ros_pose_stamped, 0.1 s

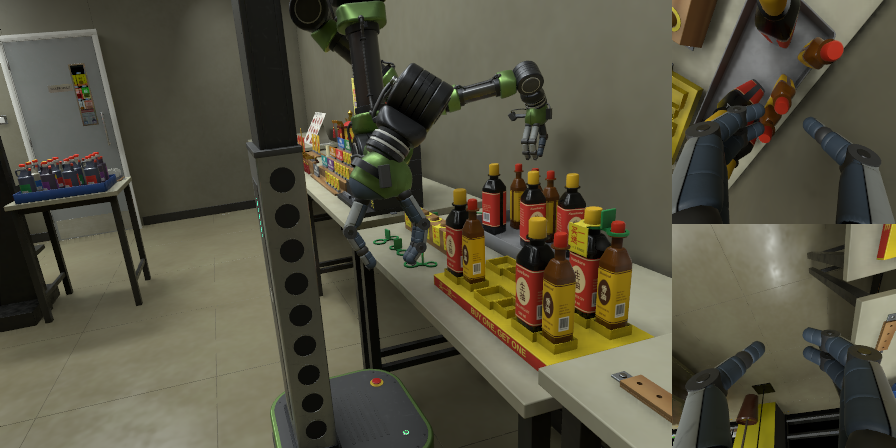R -40 -641 286, -3 -21 -98, 99 -17 1, 42, tips 0 -30 145, 12 29 147, -12 29 146. L 678 -18 272, -2 -1 -100, 87 49 -2, 42, tips 0 30 146, 12 -29 147, -12 -29 146. Base. Camera -257 -1249 536, 22 93 -29, 96 -25 -10
right_pose: {position: {x: -0.0395, y: -0.6408, z: 0.2864}, orientation: {x: 0.759, y: 0.642, z: -0.078, w: 0.072}}
right_gripper: {position: 0.0416}
right_thumb: {thumb_x: 0.0000, thumb_y: -0.0300, thumb_z: 0.1450}
right_index: {index_x: 0.0115, index_y: 0.0288, index_z: 0.1467}
right_middle: {middle_x: -0.0115, middle_y: 0.0286, middle_z: 0.1464}
left_pose: {position: {x: 0.6782, y: -0.0176, z: 0.2720}, orientation: {x: -0.503, y: -0.864, z: 0.010, w: 0.006}}
left_gripper: {position: 0.0419}
left_thumb: {thumb_x: 0.0000, thumb_y: 0.0300, thumb_z: 0.1456}
left_index: {index_x: 0.0115, index_y: -0.0290, index_z: 0.1466}
left_middle: {middle_x: -0.0115, middle_y: -0.0290, middle_z: 0.1465}
base: {forward: 0.0000, left: 0.0000, turn_left: 0.000}

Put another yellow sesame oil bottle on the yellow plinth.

right_pose: {position: {x: -0.0396, y: -0.6410, z: 0.2816}, orientation: {x: 0.759, y: 0.642, z: -0.078, w: 0.072}}
right_gripper: {position: 0.0418}
right_thumb: {thumb_x: 0.0000, thumb_y: -0.0295, thumb_z: 0.1451}
right_index: {index_x: 0.0115, index_y: 0.0289, index_z: 0.1466}
right_middle: {middle_x: -0.0115, middle_y: 0.0285, middle_z: 0.1462}
left_pose: {position: {x: 0.6783, y: -0.0178, z: 0.2676}, orientation: {x: -0.503, y: -0.864, z: 0.010, w: 0.005}}
left_gripper: {position: 0.0417}
left_thumb: {thumb_x: 0.0000, thumb_y: 0.0299, thumb_z: 0.1456}
left_index: {index_x: 0.0115, index_y: -0.0291, index_z: 0.1465}
left_middle: {middle_x: -0.0115, middle_y: -0.0291, middle_z: 0.1464}
